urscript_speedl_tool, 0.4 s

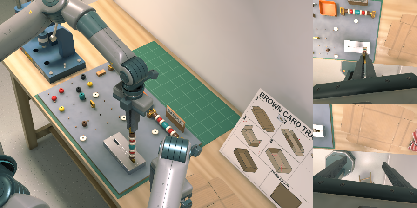R 97 1207 715, 0 100 0, 55 0 -84, 128. L -13 1246 1038, 1 100 1, 78 0 -63, 7. Base. Camera 1480, 4 74 68, 100 -5 0

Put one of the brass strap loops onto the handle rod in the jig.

speedl(in_tool([0.000, 0.000, 0.000, 0.00, 0.00, 0.00]), a=5) # right
rq_move(0) # right
speedl(in_tool([0.007, -0.001, 0.020, 0.01, -0.02, 0.02]), a=5) # left
rq_move(255) # left
set_base([0.000, 0.000, 0.000])
